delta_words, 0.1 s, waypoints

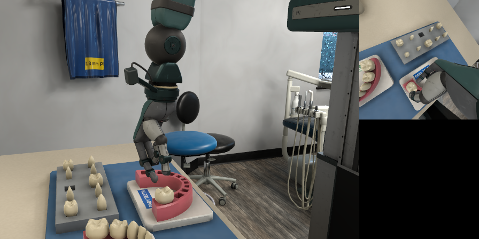R -36 243 573, 29 81 -51, -52 58 62, 17, tips 15 24 124, 15 69 125, 7 44 67. Base. Camera 1248, 0 24 97, 100 -1 0

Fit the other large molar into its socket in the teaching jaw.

R left 16 up 5 away 11 ccw 8 tipleft 2 close 1t500500500i500500500m500500506 B500500500
